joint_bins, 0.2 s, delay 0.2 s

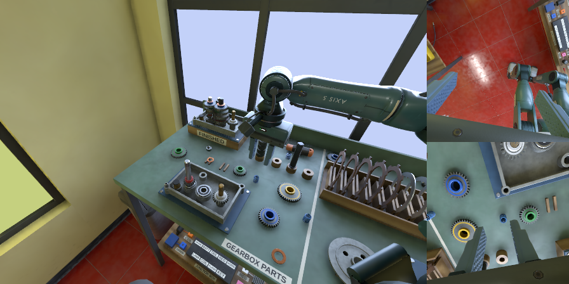R joints 93 63 -88 112 -87 93 104, 420 -281 145, 1 1 -100, 82 58 1, 35. L joints 142 82 -115 120 111 -110 40, 320 368 270, -1 0 -100, 0 -100 0, 110. Torso joints 370. Base. Head -20 38. Camera 110 -30 491, 74 -27 -61, -34 -94 0

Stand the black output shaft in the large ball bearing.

127 140 131 111 126 130 95 81 128 128 128 128 128 128 128 255 128 128 128 128 128 128
